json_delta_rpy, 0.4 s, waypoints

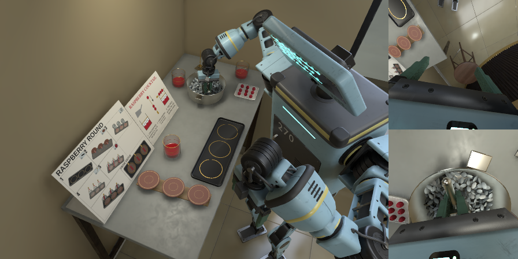R 123 -629 929, 0 3 -100, 95 -32 -1, 15. L 440 180 1248, 0 0 -100, 1 100 0, 110. Base. Camera 748 464 1970, -30 -61 -74, -90 44 1

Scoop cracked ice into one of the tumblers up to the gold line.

{"right": {"position": {"x": 3.0, "y": 9.8, "z": 13.9}, "rotation": {"roll": -8.7, "pitch": 2.8, "yaw": -0.2}, "grip": 0.00}, "left": {"position": {"x": -0.1, "y": 0.0, "z": 0.0}}}
